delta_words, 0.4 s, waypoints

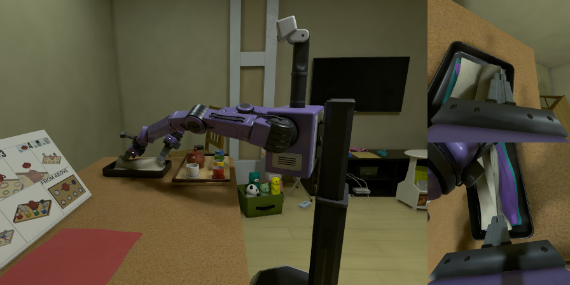R -267 341 1161, -53 81 -24, 10 34 93, 2. L -455 342 1177, -70 63 34, 9 -39 92, 2. Base. Camera 410, 0 22 98, 100 1 0

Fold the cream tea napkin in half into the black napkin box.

R right 1 away 1 tipaway 0 open 20 L left 1 away 1 open 20 B500500500
